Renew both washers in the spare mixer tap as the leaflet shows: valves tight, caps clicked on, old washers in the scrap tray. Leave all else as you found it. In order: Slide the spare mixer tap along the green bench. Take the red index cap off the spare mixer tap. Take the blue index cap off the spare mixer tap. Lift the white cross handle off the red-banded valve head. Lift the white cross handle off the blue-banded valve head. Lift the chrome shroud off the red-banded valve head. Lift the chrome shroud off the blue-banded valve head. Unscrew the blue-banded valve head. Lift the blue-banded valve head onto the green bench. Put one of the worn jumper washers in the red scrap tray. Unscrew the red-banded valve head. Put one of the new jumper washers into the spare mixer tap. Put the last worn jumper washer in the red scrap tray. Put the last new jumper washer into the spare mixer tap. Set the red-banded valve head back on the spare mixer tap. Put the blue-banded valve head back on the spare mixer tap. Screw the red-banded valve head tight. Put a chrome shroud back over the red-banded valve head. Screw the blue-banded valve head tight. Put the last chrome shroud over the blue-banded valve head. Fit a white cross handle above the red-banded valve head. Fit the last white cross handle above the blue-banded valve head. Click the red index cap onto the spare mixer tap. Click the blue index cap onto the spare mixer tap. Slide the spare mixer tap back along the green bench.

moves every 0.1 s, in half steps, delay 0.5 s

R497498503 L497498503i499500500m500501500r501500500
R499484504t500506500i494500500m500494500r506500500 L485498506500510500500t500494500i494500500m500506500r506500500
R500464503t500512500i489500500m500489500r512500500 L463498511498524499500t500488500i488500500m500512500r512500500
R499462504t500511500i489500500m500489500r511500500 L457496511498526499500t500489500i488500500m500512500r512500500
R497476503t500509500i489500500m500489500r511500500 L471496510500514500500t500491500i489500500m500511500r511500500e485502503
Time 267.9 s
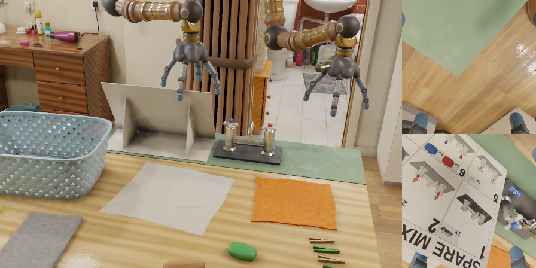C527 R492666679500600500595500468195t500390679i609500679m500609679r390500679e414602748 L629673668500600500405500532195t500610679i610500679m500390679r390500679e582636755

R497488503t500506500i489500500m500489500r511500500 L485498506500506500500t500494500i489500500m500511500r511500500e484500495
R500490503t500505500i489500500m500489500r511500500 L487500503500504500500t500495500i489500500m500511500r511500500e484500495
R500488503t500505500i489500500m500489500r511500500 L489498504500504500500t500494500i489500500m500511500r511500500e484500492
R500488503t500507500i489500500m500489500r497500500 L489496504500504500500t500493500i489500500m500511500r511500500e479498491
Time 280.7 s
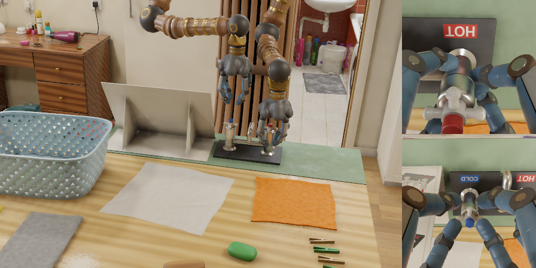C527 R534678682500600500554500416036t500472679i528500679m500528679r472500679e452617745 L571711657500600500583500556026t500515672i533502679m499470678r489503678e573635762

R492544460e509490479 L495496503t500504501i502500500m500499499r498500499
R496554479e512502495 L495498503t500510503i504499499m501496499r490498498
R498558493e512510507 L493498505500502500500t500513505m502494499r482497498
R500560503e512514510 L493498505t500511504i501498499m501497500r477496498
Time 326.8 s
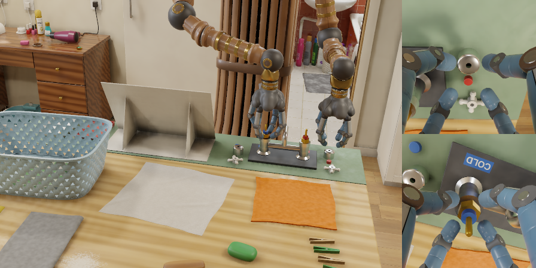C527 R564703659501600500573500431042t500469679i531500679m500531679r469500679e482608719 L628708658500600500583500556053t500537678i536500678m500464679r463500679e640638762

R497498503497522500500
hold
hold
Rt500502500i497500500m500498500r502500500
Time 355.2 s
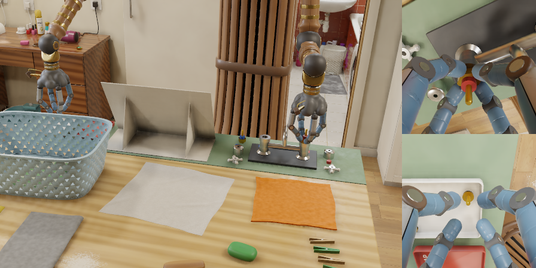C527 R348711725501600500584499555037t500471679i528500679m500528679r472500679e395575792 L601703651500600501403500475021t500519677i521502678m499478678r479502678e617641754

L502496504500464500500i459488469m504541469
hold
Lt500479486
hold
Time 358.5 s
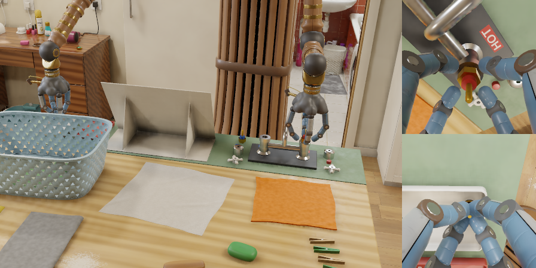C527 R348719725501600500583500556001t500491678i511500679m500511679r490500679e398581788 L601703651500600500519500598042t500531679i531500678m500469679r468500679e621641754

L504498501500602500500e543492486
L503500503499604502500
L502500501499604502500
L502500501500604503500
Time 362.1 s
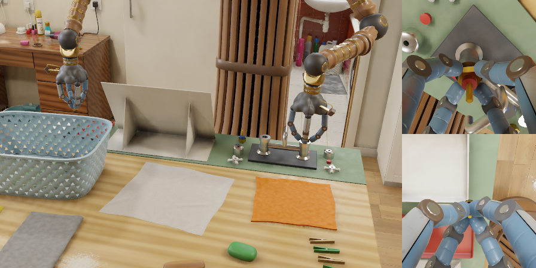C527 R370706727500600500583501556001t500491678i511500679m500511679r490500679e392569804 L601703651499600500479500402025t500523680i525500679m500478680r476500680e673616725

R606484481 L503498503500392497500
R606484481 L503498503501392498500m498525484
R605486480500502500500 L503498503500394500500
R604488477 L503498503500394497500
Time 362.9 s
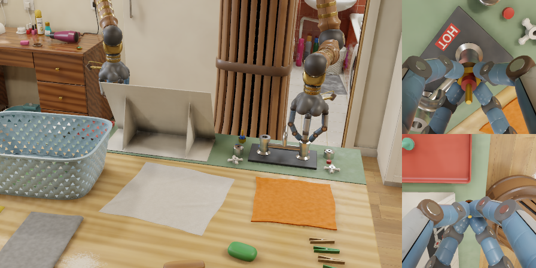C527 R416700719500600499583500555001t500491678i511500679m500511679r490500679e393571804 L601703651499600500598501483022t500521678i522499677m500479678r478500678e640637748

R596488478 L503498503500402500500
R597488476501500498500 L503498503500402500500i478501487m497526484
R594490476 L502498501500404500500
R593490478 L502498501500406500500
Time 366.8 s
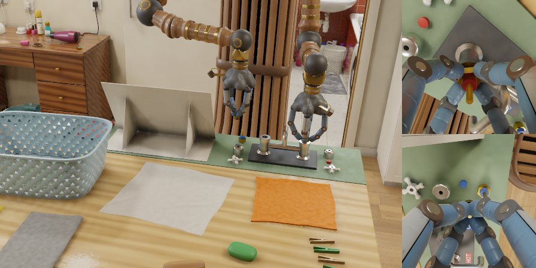C527 R538691679500600500584500554001t500491678i511500679m500511679r490500679e450608734 L601703651500600500466500406023t500522678i522499678m499479679r477500679e617641755

L500498503500574500500t500505501m501493501
L497498503500590500500i502500501r498500500
L497498503500594500500i501500500
L499498502500594500500t500501500r501500500
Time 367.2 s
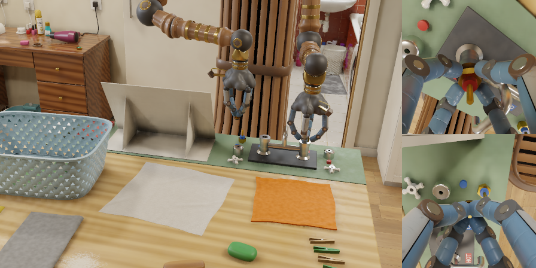C527 R538691679500600500584500554001t500491678i511500679m500511679r490500679e450608734 L601703651500600500461500408028t500524678i524499677m499477679r474501679e617641754

L500498503498596499500
L500498503498596499500
L500498503500596500500e502500494
L499500502500594500500
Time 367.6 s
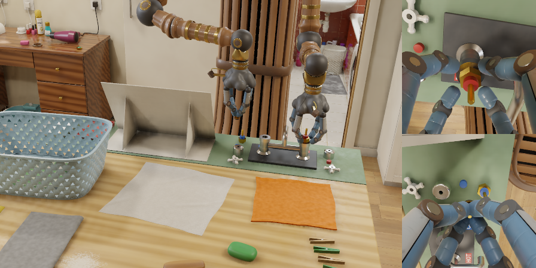C527 R538691679500600500584500554001t500491678i511500679m500511679r490500679e450608734 L601703651500600500419500442042t500530679i530500679m500469679r468500679e617641754

Ri474501482m501474482r525502484 L499500502500594500500
L500498503500596500500
L500498503500596500500
L500498503500594500500e502500494
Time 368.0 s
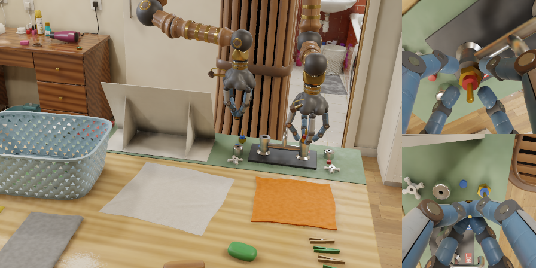C527 R538691679500600500584500554001t500491678i511500679m500511679r490500679e450608734 L601703651500600500401500511043t500531679i531500679m500468679r469500679e618641754

Rt500511493i481501487m500480487r518502488 L500498503500594500500
Ri481501488m500481488r518502489 L499498502500596500500
L499498502500596500500
L497498503500594500500
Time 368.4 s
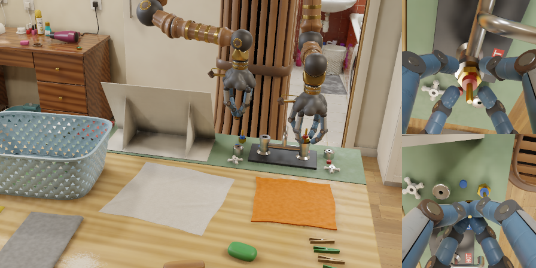C527 R538691679500600500584500554001t500491678i511500679m500511679r490500679e450608734 L601703651500600500434500575043t500531679i531500679m500468679r469500679e619641754

L499498504500594500500e509498495
L500498503500596500500
L500498503498598499500
L500500503498600499500e522498492
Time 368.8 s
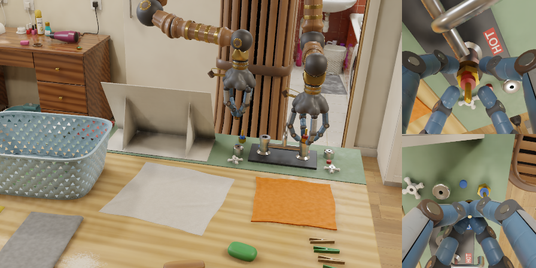C527 R538691679500600500584500554001t500490678i511500679m500511679r490500679e450608734 L601703651500600500502500600043t500531679i531500679m500468679r469500679e620641754

L500498503500602500500
L500498503500604500500e541492485
L497498503499604502500
L500498503499604502500
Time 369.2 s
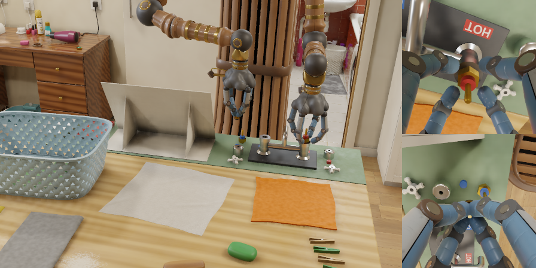C527 R538691679500600500584500554001t500490678i511500679m500511679r490500679e450608734 L601703651500600500568500573043t500531679i531500679m500468679r469500679e623640753

L500498503500604500500
L500498503500604500500
L499498502500604503500
L500498503500606503500
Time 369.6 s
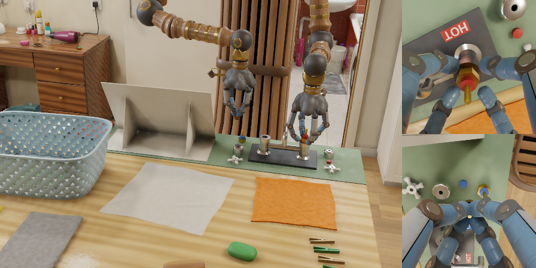C527 R538691679500600500584500554001t500490678i511500679m500511679r490500679e450608734 L601703651501600500600499503043t500531679i531500679m500468679r469500679e631639751

L500498503500606503500
L500498503500604503500
R497498503 L499498504500604503500
L500498503499588502500
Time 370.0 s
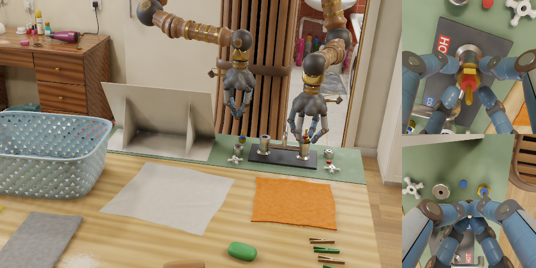C527 R538691679500600500584500554001t500490678i511500679m500511679r490500679e450608734 L601703651501600500571499430043t500531679i531500679m500468679r469500679e648634744

L500498503499546502500
L499498504
hold
hold
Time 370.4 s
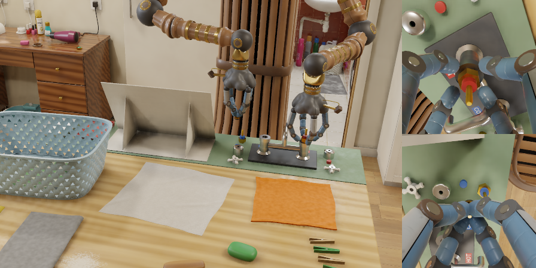C527 R538691679500600500584500554001t500490678i511500679m500511679r490500679e450608734 L601703651501600500497500400043t500531679i531500679m500468679r469500679e667622732

hold
hold
L496496502
hold
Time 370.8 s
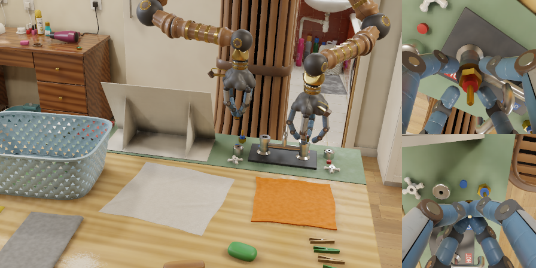C527 R538691679500600500584500554001t500490678i511500679m500511679r490500679e450608734 L601703651500600500458500409043t500531679i531500679m500468679r469500679e674615724

hold
L499498504
hold
Lt500499500m500502500r501500500
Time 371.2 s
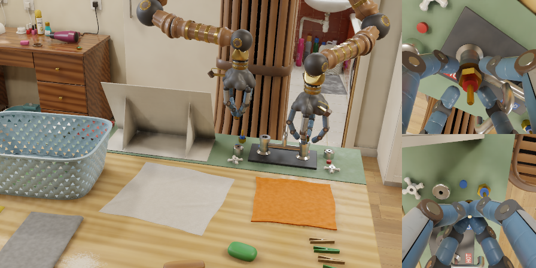C527 R538691679500600500584500554001t500490678i511500679m500511679r490500679e450608734 L601703651500600500458500409043t500531679i531500679m500468679r469500679e674615725

Lt500495500i496500500m500505500r505500500
Lm500506500
L499498502501498498500t500495500i496500500m500506500r505500500
Lt500495500i495500500m500506500r505500500
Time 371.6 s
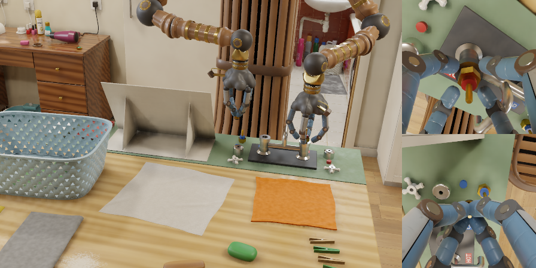C527 R538691679500600500584500554001t500490678i511500679m500511679r490500679e450608734 L601703651500600500458500409043t500531679i531500679m500468679r469500679e674615724

L497498503500498500500t500495500i495500500m500506500r505500500
L499498504500496500500t500495500i495500500m500506500r505500500
L500498503500486500500t500495500i499500500m500502499r501500499
L500498503500472500500t500496498i493500497m500508496r507500496
L500498503500448500500t500490494i483499491m499517490r517500491e466536535
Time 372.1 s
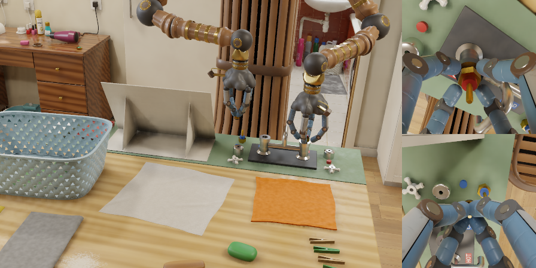C527 R538691679500600500584500554001t500490678i511500679m500511679r490500679e450608734 L601703651500600500459500409033t500526679i527500679m500474679r473500679e674615724

L499498502500424500500t500484489i475499485m499526484r526500485
L497496503498410499500t500483490i474499485m499527484r526500485
L499496504498402499500i475500485
L500496503500398497500
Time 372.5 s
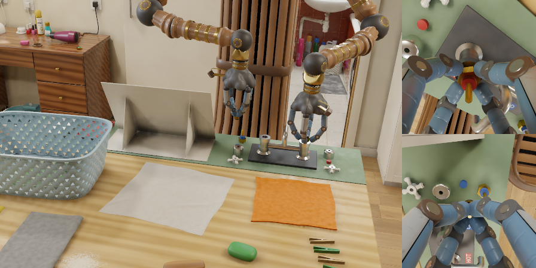C527 R538691679500600500584500554001t500490678i511500679m500511679r490500679e450608734 L601703651500600500464500407025t500522680i525500680m501478680r476500680e673616725

L500496503501398498500e409546547
L500496503498398499500m498526485
Rt500511494i481500489r519501488 L499496504500396497500
L499496504501398498500
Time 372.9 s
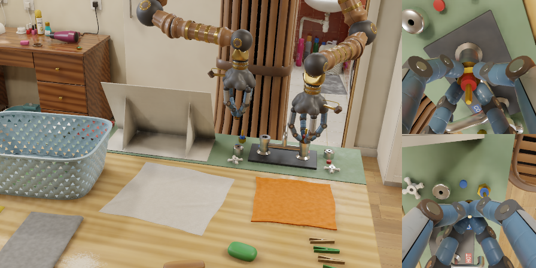C527 R538691679500600500584500554001t500490678i511500679m500511679r490500679e450608734 L601703651499600500516500401022t500521678i523500678m501479679r478500678e664625735

L497496503501398498500
L497496503500398497500
L499496504500398497500
L499496504501400498500i475499485m496525484
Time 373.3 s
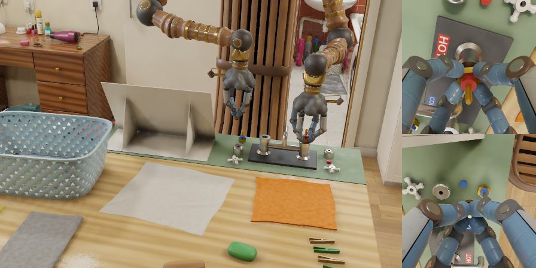C527 R538691679500600500584500554001t500490678i511500679m500511679r490500679e450608734 L601703651499600500582501442022t500521678i523500678m501479679r478500678e645635746

L497496503501400498500
L497496503500402500500
L499496504500402500500
L499496504500404500500
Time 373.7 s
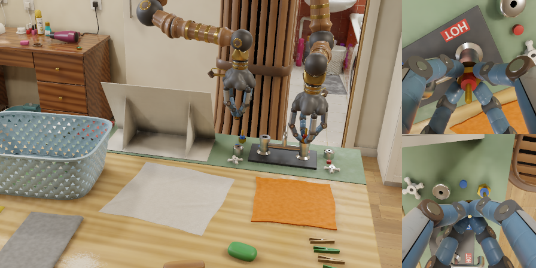C527 R538691679500600500584500554001t500490679i511500679m500511679r490500679e450608734 L601703651499600500598501518022t500521678i523500678m502479679r478500678e629639752

L499496502500406500500e485502496
L499496502500406500500
L497496503500406500500
L499496502500406500500
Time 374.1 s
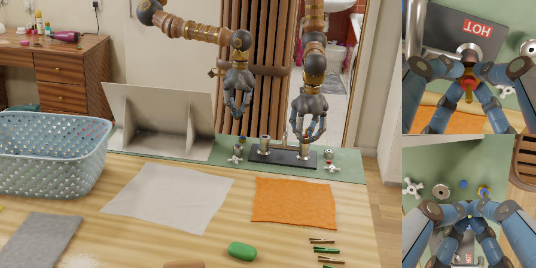C527 R538691679500600500584500554001t500490679i511500679m500511679r490500679e450608734 L601703651500600500558500581022t500521678i522500678m501480678r478501678e622640754

L499496502500408500500
L499496502500408500500
L499496502500406500500
L499496502500406500500
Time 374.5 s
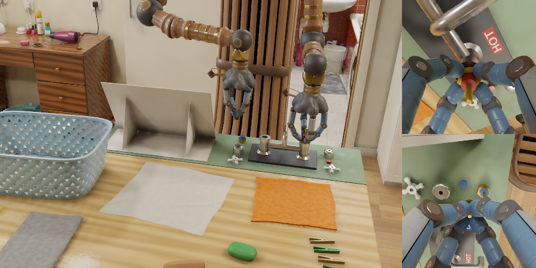C527 R538691679500600500584500554001t500490679i511500679m500511679r490500679e450608734 L601703651500600500488500599022t500521678i522500678m501480678r478500678e620641754

L499496502500406500500
L499496502498408499500
L499494502498408499500
L499494502499406502500
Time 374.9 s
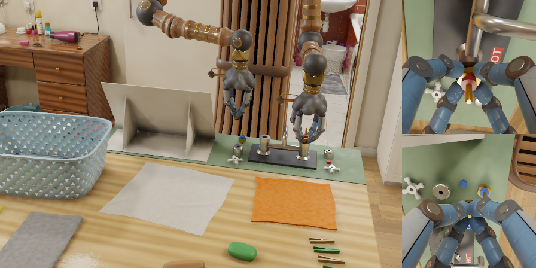C527 R538691679500600500584500554001t500490679i511500679m500511679r490500679e450608734 L601703651500600500426500567022t500521678i522500678m501480678r478501678e618641754

L499494502499406502500
L499494502500406500500
L499492502500416500500
L499492502498448499500
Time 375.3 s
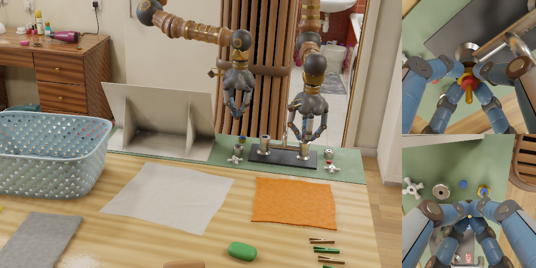C527 R538691679500600500584500554001t500490679i511500679m500511679r490500679e450608734 L601703651500600501400500501022t500521678i522500678m501479678r478501678e617641754

L500494503498480499500
L500492503500494500500t500483490i476501486m496525485r524499486
Ri481501488m499481488 L499492502500496500500
L499494502500496500500
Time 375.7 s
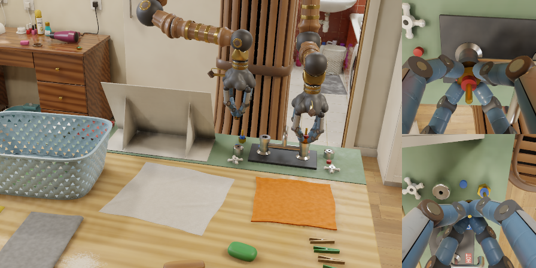C527 R538691679500600500584500554001t500490679i511500679m500511679r490500679e450608734 L601703651500600500424500435022t500521678i522500678m501479679r478500678e616641754

L499492502500496500500
L500492503498496499500
L500496503498494499500
L499500504500494500500
